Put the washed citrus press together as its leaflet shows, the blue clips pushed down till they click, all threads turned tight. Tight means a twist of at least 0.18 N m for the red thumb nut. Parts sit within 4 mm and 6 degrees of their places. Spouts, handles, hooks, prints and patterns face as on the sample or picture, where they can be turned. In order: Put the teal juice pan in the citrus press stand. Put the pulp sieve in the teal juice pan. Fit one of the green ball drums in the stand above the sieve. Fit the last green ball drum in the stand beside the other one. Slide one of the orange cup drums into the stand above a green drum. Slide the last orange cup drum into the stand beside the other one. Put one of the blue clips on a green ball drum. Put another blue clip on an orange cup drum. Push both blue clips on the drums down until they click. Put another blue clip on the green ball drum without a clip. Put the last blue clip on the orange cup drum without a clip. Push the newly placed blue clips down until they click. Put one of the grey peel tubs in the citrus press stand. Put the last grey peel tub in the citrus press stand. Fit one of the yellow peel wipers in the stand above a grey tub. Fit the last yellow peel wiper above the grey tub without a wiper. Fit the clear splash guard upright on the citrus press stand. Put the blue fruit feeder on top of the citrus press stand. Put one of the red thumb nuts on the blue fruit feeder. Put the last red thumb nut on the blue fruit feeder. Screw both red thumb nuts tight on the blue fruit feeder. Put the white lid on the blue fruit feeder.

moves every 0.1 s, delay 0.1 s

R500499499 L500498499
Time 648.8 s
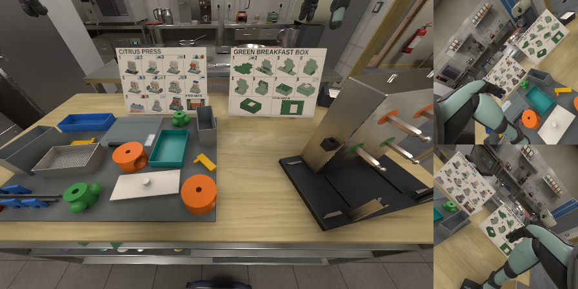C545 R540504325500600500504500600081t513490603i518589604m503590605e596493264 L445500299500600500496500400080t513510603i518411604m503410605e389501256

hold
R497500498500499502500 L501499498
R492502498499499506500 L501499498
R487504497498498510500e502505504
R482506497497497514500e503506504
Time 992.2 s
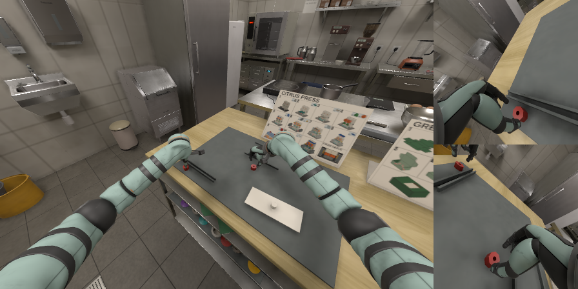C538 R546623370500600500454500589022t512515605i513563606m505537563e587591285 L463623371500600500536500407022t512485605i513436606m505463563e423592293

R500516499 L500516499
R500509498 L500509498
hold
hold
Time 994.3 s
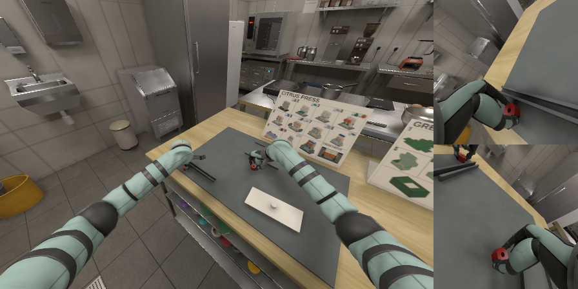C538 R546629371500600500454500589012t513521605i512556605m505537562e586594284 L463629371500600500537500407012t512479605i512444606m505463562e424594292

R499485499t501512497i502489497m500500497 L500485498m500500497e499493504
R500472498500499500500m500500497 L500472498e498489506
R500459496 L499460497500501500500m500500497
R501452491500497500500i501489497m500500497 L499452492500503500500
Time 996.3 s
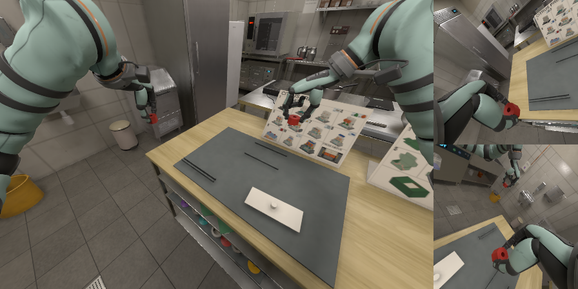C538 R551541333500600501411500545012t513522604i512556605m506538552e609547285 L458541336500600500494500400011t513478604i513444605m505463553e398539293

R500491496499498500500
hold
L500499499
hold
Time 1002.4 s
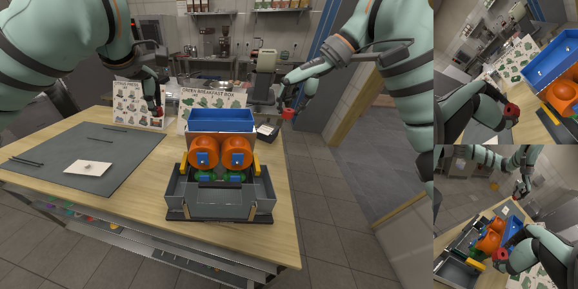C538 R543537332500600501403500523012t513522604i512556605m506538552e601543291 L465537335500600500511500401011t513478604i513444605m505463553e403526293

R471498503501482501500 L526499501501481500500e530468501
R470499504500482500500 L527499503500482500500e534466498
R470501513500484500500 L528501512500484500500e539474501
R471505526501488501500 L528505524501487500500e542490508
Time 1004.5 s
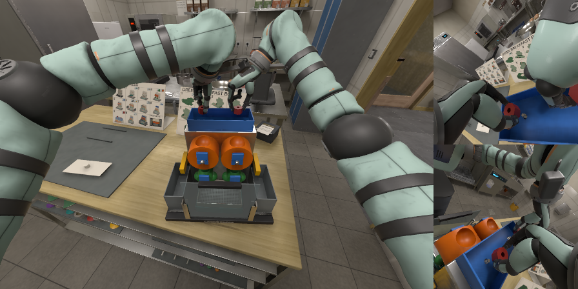C538 R518546355499600501402499482012t513522604i512556605m506538552e563537302 L490546356498600501549502413012t512479604i512445605m505462552e437517301

hold
hold
hold
R500503498 L500503499500501499500
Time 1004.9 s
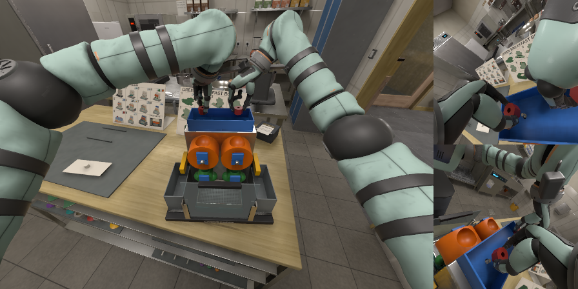C538 R518546354499600501402499482012t513522604i512556605m506538552e564538302 L490546356498600500549501413012t512479604i512445605m505462552e437517301

R500508499 L501507499500501498500
R501510499 L500509499500501499500
R501510498 L500509499
R500508498500499500500 L500508498
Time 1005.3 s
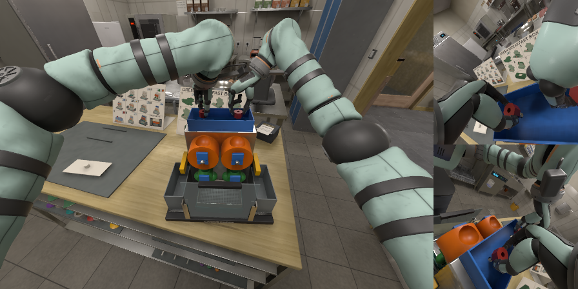C538 R518550354499600501402499482012t513522604i512556605m506538552e565541302 L490550356499600500548501412012t512479604i512445605m505462552e436519301

R500507498 L500506498
R500505498500500500500 L500504498
R500504498 L500504499
R500504498 L500503499
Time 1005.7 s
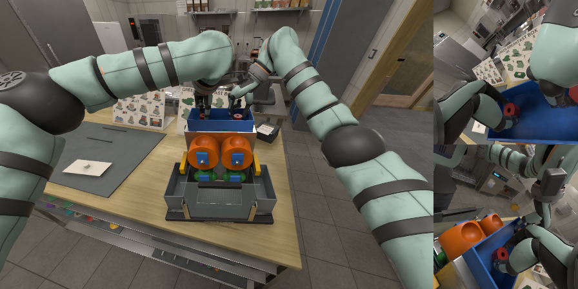C538 R518553355499600501402499482012t513522604i512556605m506538552e566544303 L491553356499600501548501412012t512479604i512445605m505462552e435520302

R500503498 L500504498
R500501498 L500502498
hold
hold
hold
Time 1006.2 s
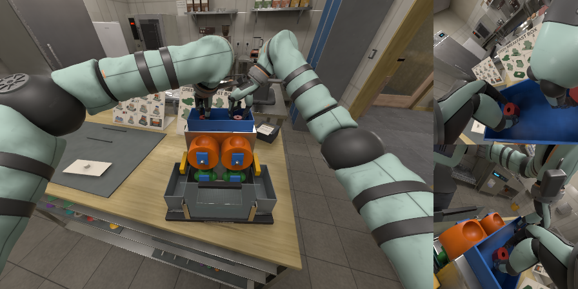C538 R518554355499600501402499482012t512522604i512556605m506538552e566545303 L491554356499600500548501412012t513478604i512444606m505462552e435521302

hold
R500499498500500499500 L500498497500499499500
R499497499499504499500 L499497497500502499500
R500497499499523499500e511512499 L499498497499521499500
R500498498500542499500 L500498497499542500500
R500498498501551500500 L500498497500551500500
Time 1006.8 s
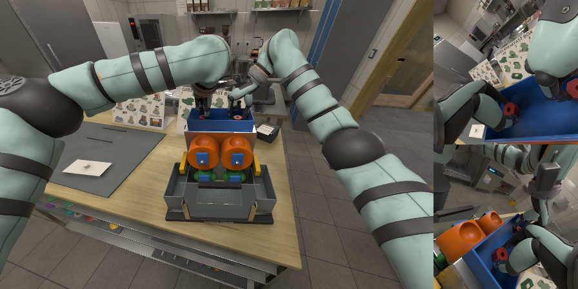C538 R518554355501600500400501496012t513522604i513556605m506538552e568547302 L490554356500600500536499407011t513477604i512444606m506462552e431524303

R500498498500553501500 L500498497501553499500
R500498498500553501500e518501496 L499498497500554499500t499492498i502513496e483540501
R500498498500553500500 L499498498500554500500
R500498498500553500500 L500498498500554499500
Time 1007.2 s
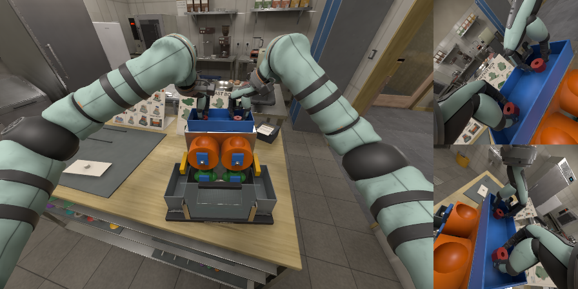C538 R518554355501600500427501569012t512522604i513556605m506538552e580552300 L491554356500600499460499408011t513476604i512443606m506462552e420540304

R500498497501553501500 L500498498500554499500
R500498497501553501500e485470502 L499498498500553499500
R500498498500553501500 L499498498500553499500
R500499498499553500500 L500498498501553500500
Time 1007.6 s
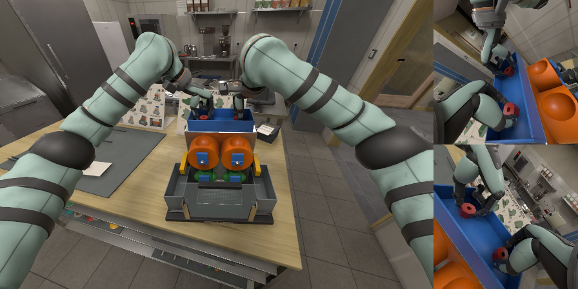C538 R518554354500600500499500600012t512523604i513556605m506538552e579540300 L490554356500600499406500467011t512477604i512443605m505462552e425547305

R500498497500550500500 L500498497501549500500
R500498498501531500500 L500498497501530499500
R500498498500511500500 L500498497501510500500
R500498497
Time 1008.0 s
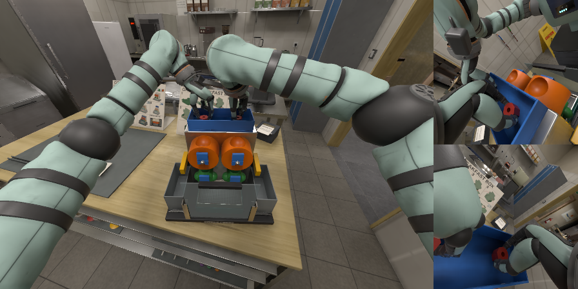C538 R518554355500600500561500579012t512523604i513556605m506538552e568524298 L491554356501600499405501532012t512477604i512444605m506462552e440541307

hold
R500498497500499500500t502508498i501491498 Lt500493498i501509497
R500498497500497500500t500503499i500497499 L500498498500497500500t500498499i501503499
R500498497500493500500t500499500i500501500 L500498498500493500500t500501500i500499500
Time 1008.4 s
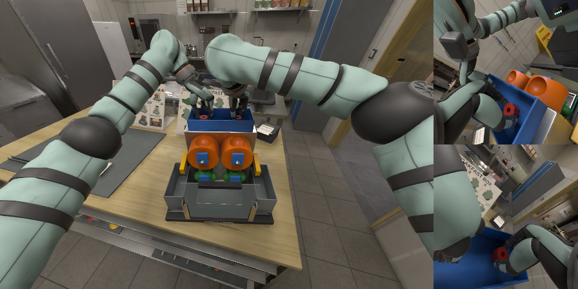C538 R518554354501600500562500578012t513523604i513556605m506538552e567523298 L491554355500600500406500533012t512478604i512444605m505462552e440540307

R500499498500485500500i500501500 L499498498500485500500t500501500i500499500
R500499498500476501500t499498500i500501500e517527505 L499498498500476500500t500502500i500498500
R500499498500465501500t499497500i500501500 L500498498500465500500t500502500i500498500e474517497
R500499499500457500500t500496500i501502500 L500499499500457500500t500503500i500497500
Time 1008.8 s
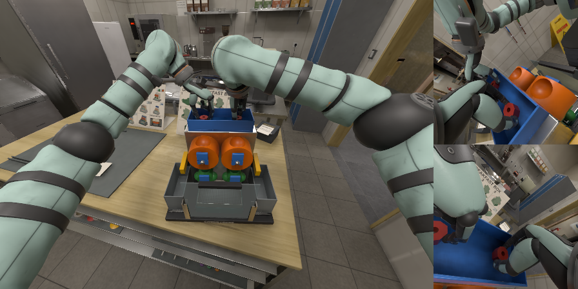C538 R518554355500600500543500590014t513522604i512559606m506538552e572529299 L490554356500600500401500511015t512480604i512442605m505462552e433544307

R501499499500454500500t500497500 L499499499500453500500
R501499498500453500500m500500502 L500499498500453500500m500500502
R500498498500452500500m500499505e506531500 L501498498500453499500t501501500m500501505
R501498499500452500500m500498506 L500498498500453499500
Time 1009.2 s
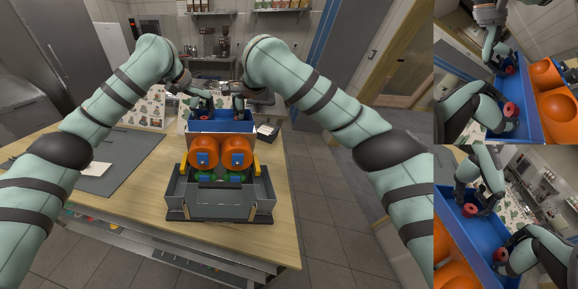C538 R518554355500600500476500597019t512518604i513561606m506538553e581545300 L490555356499600500416499445019t512482604i512439605m505462553e421547305

R501500499500452500500m500499506 L500498499500453500500m500500505e503479499
R500499499501452500500m500500505 L500498499500453500500m500500505
R500499499501453500500 L501498499500453499500
R500499499500453499500e473493506 L500498499500452500500
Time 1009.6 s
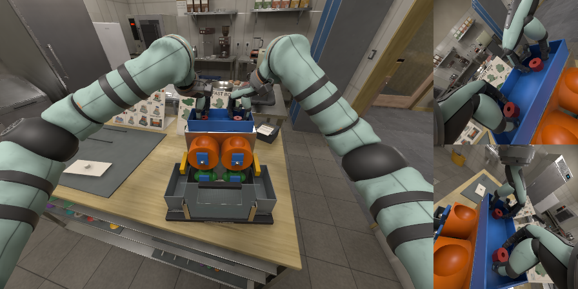C538 R518554355500600500418500557018t512518604i513561606m506536560e579553300 L490555356500600500473500404019t512482604i512439605m506463559e421537304

R500499499500452499500 L500498498500452500500m500500501
R499499498501455500500 L500498498500456500500m500500501
R499498498501473500500 L500497498501473500500
L500497498501490500500
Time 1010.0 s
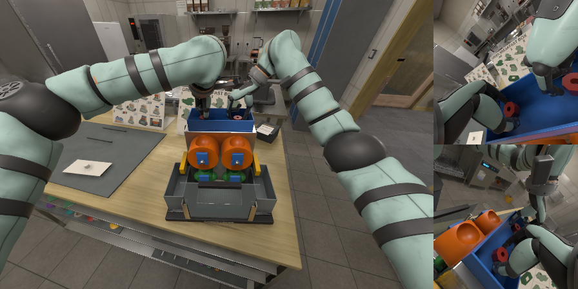C538 R518554355500600500401500489018t512518604i513561606m506536562e567546303 L490554356500600499542499409019t513483604i512438605m506463562e433522302

hold
hold
R500498498500500500500
hold
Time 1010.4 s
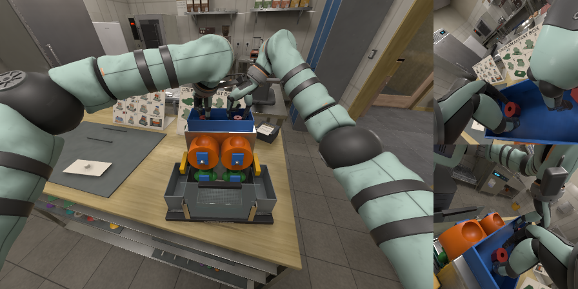C538 R518554355500600500402500481018t512518604i513561606m506536562e565544303 L490554356500600500550500413019t513483604i512438605m506463562e435520302

L500499499
hold
L500499498
hold
L500499499
hold
Rt501505500i500494499 Lt500495500i500505500
hold
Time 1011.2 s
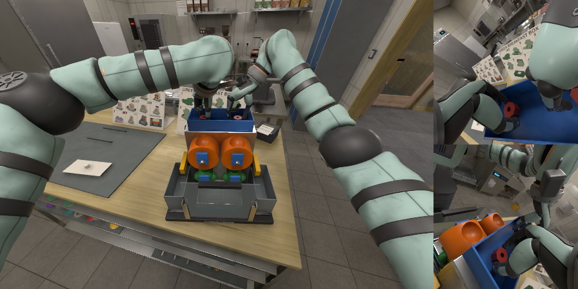C538 R518554355500600500402500481018t512518604i513561606m506536562e565544303 L490554356500600500550500413019t513483604i512438605m506463562e435520302

Ri500495500 Li500505500
R500499498t500499500i499496500 L500498498t500496500i500506500
Rt500502500i500499500 Lt500499499i500504499
Rt501507498i501495498m500500499 Lt500495499i501507498m500500499
Rt501512497i501492497m500500497 Lt501491498i502511497m500500497
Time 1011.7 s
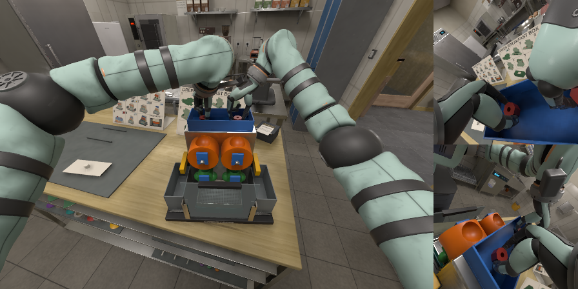C538 R518554355500600500402500481014t512520605i513556605m506536562e565544303 L490554356500600500550500413012t513478604i512443606m506463562e435520302

Lt501490498i502511497
R500498497500512500500i501491498m500500497 L500498498500512500500t501490498i502511497m500500497
R500498498500533500500m500500497 L500499498500533500500m500500497
R500498498501548500500e530524496 L500499498500547500500i502512497
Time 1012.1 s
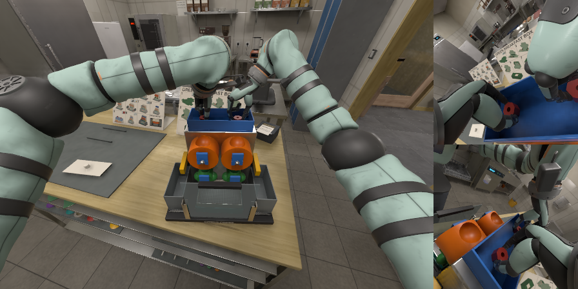C538 R518554355501600500400501496012t512522604i513555605m506537558e567546303 L490554356500600500537500407011t513477604i513443605m506463558e433522302

R500499498501552500500m500500497 L500498498500552499500m500500497
R500498498500552501500 L500498498500553499500e478541502
R500498498500552501500 L500499498500552500500
R500499498500552501500m500501498 L500499498500552500500m500500498
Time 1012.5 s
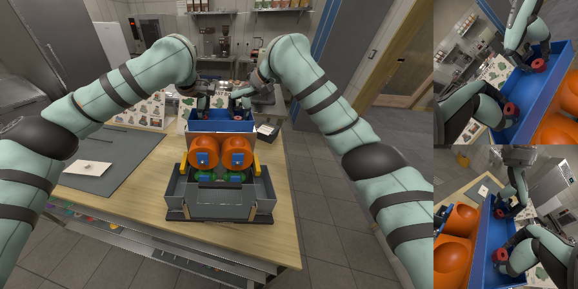C538 R518554355501600500434500575012t511522604i513555605m506537555e581551300 L491554356500600499452499412011t513477604i513443605m506463555e420541304

R500498497500552501500e499479500 L500498498500553500500
R500498497500552500500 L500499498501552500500
R500499498500553500500 L500499498501552500500i501512497m500499499e528507508
R500498498500553500500 L500498498500552500500
